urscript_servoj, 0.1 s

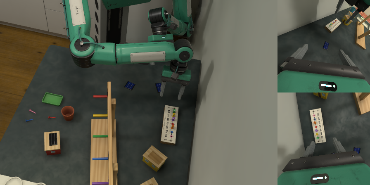R joints 80 13 -80 86 -119 101 -82, 654 -13 125, 27 -18 -95, -50 -87 2, 64. L joints 12 13 -49 139 -19 -96 54, 454 50 90, 80 -12 -59, 3 -97 23, 110. Torso joints 548. Camera 1279 -522 1207, -51 29 -81, 37 92 10
servoj([1.3938, 0.2214, -1.3942, 1.4986, -2.0841, 1.7702, -1.4280]) # right
rq_move(106) # right
servoj([0.2143, 0.2207, -0.8595, 2.4272, -0.3256, -1.6803, 0.9371]) # left
rq_move(0) # left
set_torso([0.548])

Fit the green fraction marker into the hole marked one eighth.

servoj([1.4360, 0.2525, -1.4118, 1.5431, -2.0250, 1.7818, -1.4071]) # right
rq_move(92) # right
servoj([0.2172, 0.2184, -0.8583, 2.4283, -0.3242, -1.6849, 0.9351]) # left
set_torso([0.547])
